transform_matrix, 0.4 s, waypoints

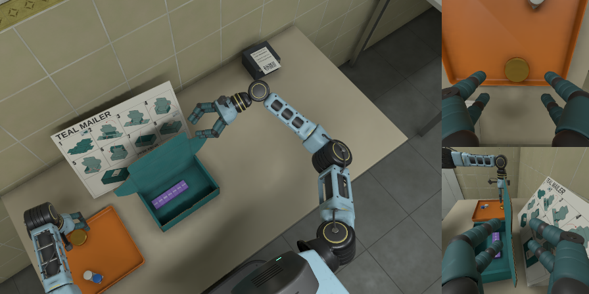R 592 -146 274, 17 94 -29, 99 -16 5, 38, tips 19 -27 131, 19 27 131, -19 27 131, -19 -27 131. L 596 370 90, 0 0 -100, 1 100 0, 80, tips 19 48 131, 19 -48 131, -19 -48 131, -19 48 131. Base. Camera 111 98 1331, 33 -23 -92, -58 -81 -1
right matrix: -0.004 0.985 0.172 0.592 0.294 -0.163 0.942 -0.146 0.956 0.054 -0.288 0.274; gripper: 0.038; thumb: 0.019 -0.027 0.131; index: 0.019 0.027 0.131; middle: -0.019 0.027 0.131; ring: -0.019 -0.027 0.131
left matrix: -1.000 0.005 -0.004 0.596 0.005 1.000 0.000 0.370 0.004 0.000 -1.000 0.090; gripper: 0.080; thumb: 0.019 0.048 0.131; index: 0.019 -0.048 0.131; middle: -0.019 -0.048 0.131; ring: -0.019 0.048 0.131
base: 0.000 0.000 0.000

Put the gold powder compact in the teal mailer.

right matrix: -0.014 0.985 0.170 0.592 0.297 -0.158 0.942 -0.146 0.955 0.064 -0.291 0.273; gripper: 0.039; thumb: 0.019 -0.028 0.131; index: 0.019 0.028 0.131; middle: -0.019 0.026 0.130; ring: -0.019 -0.026 0.131
left matrix: -1.000 0.006 -0.004 0.596 0.006 1.000 0.001 0.370 0.004 0.001 -1.000 0.032; gripper: 0.062; thumb: 0.019 0.039 0.131; index: 0.019 -0.038 0.131; middle: -0.019 -0.041 0.131; ring: -0.019 0.039 0.131
